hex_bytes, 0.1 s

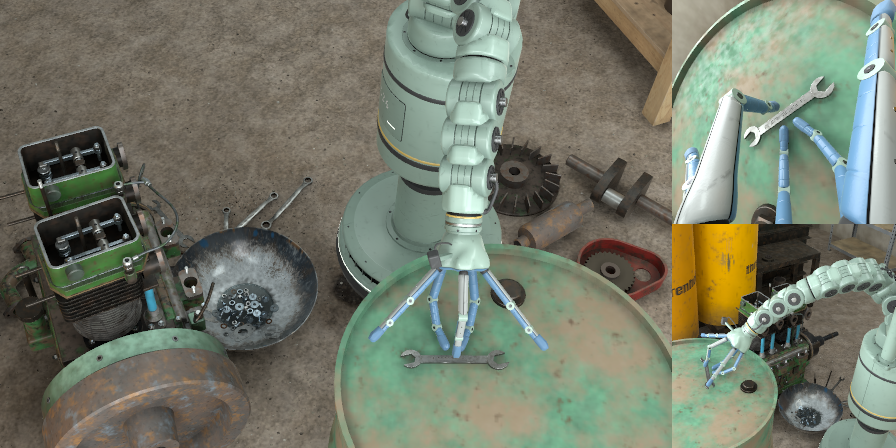R 240 1334 792, -2 74 -67, 2 67 74, 29, tips 0 -21 191, 138 -45 166, 12 17 191, -12 17 191, -137 -44 167. Camera 2221, 2 79 62, 100 -3 0

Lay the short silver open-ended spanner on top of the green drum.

8027FE7E6800800800D16800800800800800800800800800800800800800800800
